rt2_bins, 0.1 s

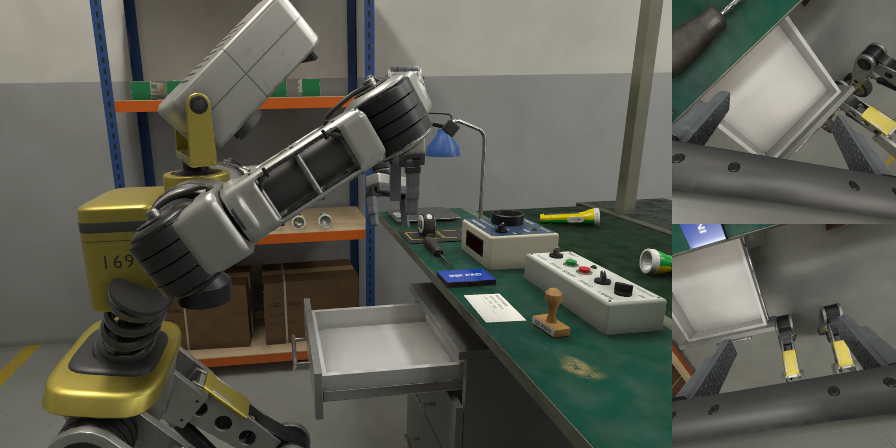R 398 66 965, 0 0 -100, 0 -100 0, 110. L 450 386 842, 1 -40 -92, -80 -55 23, 110. Camera 173 -794 1150, 11 96 -25, 99 -12 -2

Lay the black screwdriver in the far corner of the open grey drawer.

0 128 128 128 128 128 128 0 138 126 126 136 124 112 0
